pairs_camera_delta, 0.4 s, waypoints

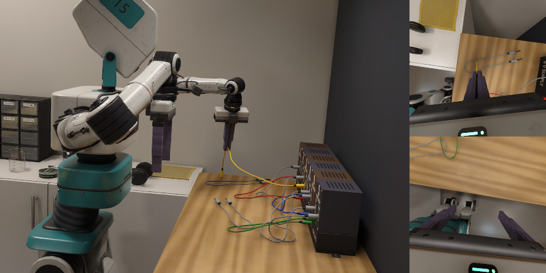R -116 66 1318, -6 98 18, -9 17 -98, 128. L 89 43 1983, -10 90 42, 98 2 19, 3. Base. Camera 552, 6 -98 -18

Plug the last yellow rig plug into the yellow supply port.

L: position x=+0 y=+0 z=+0 grip=-3 | base forward=+0 left=+0 turn_left=+0.0
